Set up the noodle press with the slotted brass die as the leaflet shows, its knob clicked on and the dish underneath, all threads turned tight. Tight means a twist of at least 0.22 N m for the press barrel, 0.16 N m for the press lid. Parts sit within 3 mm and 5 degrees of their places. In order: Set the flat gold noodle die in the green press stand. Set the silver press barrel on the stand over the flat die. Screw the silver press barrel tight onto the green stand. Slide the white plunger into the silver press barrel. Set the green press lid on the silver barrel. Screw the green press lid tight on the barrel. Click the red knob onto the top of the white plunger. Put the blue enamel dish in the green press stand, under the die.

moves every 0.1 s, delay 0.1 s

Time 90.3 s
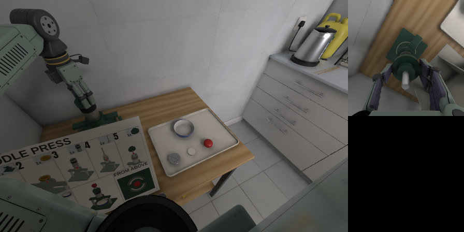C547 R414587349500600500573500431064e411552263 E474547

R500500499500560500500
R500500500500560500500
R500500500500561500500e500499500
R500500500500560500500e502493499
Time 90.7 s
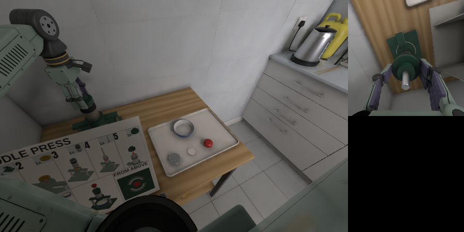C547 R414587349500600500492500400064e411552262 E474547

R500500500500560501500
R500500500500561501500e500501500
R500500500500560500500e500499499
R500500500500556500500
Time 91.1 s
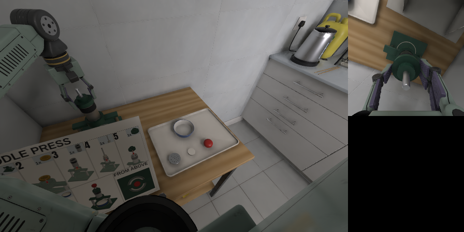C547 R414587349500600500417500444064e412551262 E474547

R500500500500536500500
hold
R500500500500502500500
hold
